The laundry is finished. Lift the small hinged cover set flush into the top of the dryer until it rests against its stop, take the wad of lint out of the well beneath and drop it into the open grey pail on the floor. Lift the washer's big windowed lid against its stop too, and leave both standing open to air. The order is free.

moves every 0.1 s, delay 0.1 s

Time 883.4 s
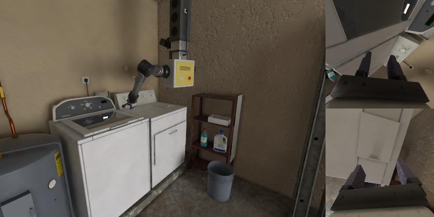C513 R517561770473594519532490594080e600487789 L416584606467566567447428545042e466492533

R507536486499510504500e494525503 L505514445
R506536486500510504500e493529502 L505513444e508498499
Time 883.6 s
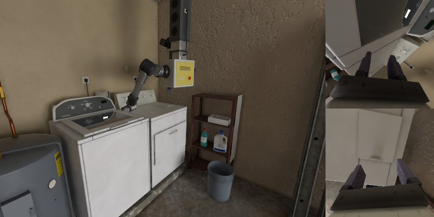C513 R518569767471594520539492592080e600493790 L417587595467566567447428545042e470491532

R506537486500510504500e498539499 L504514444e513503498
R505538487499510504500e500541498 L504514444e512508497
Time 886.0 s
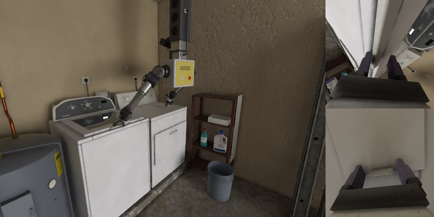C513 R517614762468591527565500576080e590528787 L410609557468567567446429546042e476513533

L495487504497499497500
R499500500 L493476505495499495500
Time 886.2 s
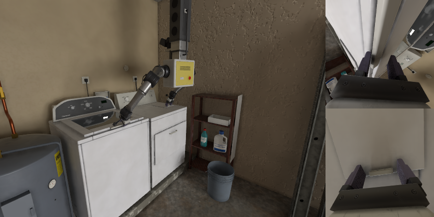C513 R517614763468591527565500576080e590528787 L410608557469569565445431547043e475513532

L491466506494499494500
R498500500500500500494 L490455507494499494500
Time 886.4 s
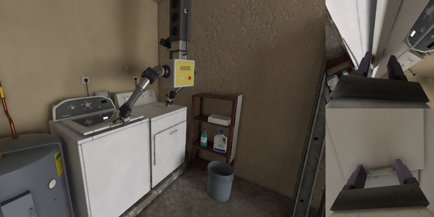C513 R517614762468591527565500576074e590528787 L410603558472574561441436550044e473506532

L488446508494499494500
R497499500500500500494 L486442510494499495500
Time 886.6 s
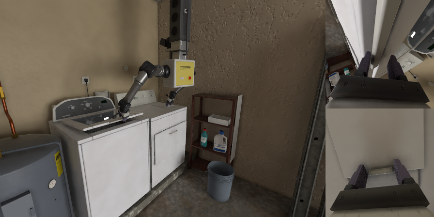C513 R517614762468591527565500576068e590528787 L409594558475578557438442553044e469495532

L484442512494499495500
R497500501500500500494 L482443514495499496500
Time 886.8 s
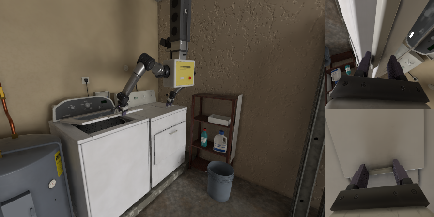C513 R517614762468591527565500576062e590528787 L408583559479583552435449555044e466481535

L480443515495499497500
L478444517496499498500
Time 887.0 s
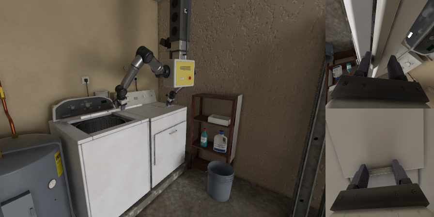C513 R517614762468591527565500576060e590528787 L406572561483586548432455558044e462468539

R496499501 L476445518497499499500e497459522
R496494501500500500494 L474446520498499500500e500464522
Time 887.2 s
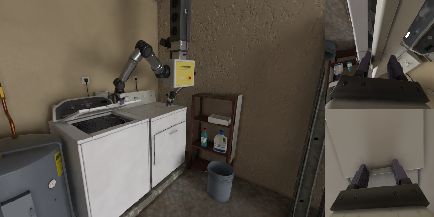C513 R517614762468591527565500576060e590528787 L403560563485589544430459559044e460457544

R496487501 L472447521498499501500e499467522
R495478502499500499500 L470448523498499502500
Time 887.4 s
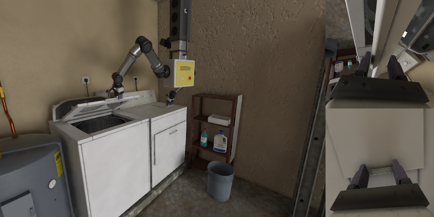C513 R517612762469591527565500576060e590527787 L400550566487590541429463560044e460449549

R493473503498500499500e499480506 L469449524499499503500
R491468505498500498500e498476507 L467451525499499503500
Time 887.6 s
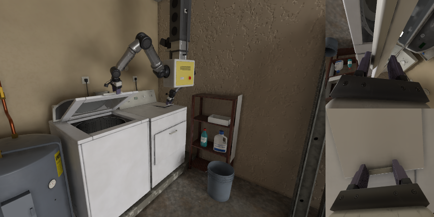C513 R517608763470592525565500576060e590524788 L396539570488592538428465561044e459442555

R490465507499500498500e498476506 L466453526499499504500
R488464508498500498500e499476505 L464454528500499505500
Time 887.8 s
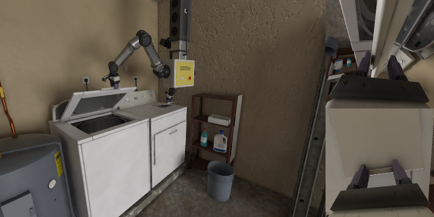C513 R516601763472593523565500576060e590520789 L390529574488592536428467561044e459436560

R486466510498500498500e496478504 L464456529500499505500
R484466511499500498500e493477504 L463458530500499506500
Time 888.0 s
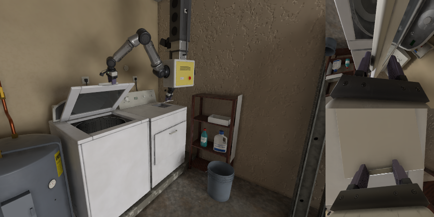C513 R514594765475594521565500576060e589514790 L384520579486593535428466561044e458432565

R483467513499500499500e493477503 L463459531500499506500
R481469514498500499500e492478503 L462461531500499506500e491497509
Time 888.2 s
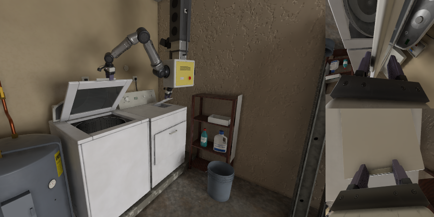C513 R512588767477595520564500576060e588510791 L378512584483593534429465561043e456429570

R480471515499500498500e490480502 L462462532501499506500e491506499
R478472516499500498500e488482502 L461464533501499507500e488511494
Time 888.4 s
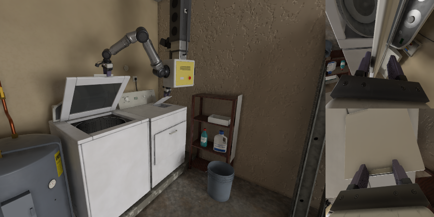C513 R509582770479596517565500576060e587505792 L371504590480592533429464560043e454427573

R477474517499500499500e488483501 L460465534500498508500e484512495
R476476519499500499500e485484501 L459468534500498508500e479514497
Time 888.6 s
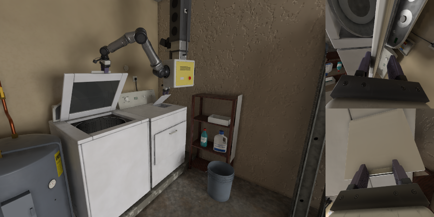C513 R505576773481597516565500576060e585501792 L363497596476592532430461560043e452429572

R475478519499500498500 L459470534500498508500e475514501
R474479520498500498500 L457471534500497509500e474507512
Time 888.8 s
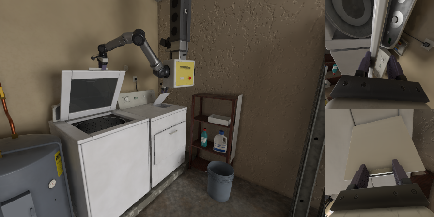C513 R501571776483597514565500576060e582497792 L356491603471591531431458559043e448431572

R473481521499500499500 L457472535500497510500
R473484521499500499500 L456474535500496511500
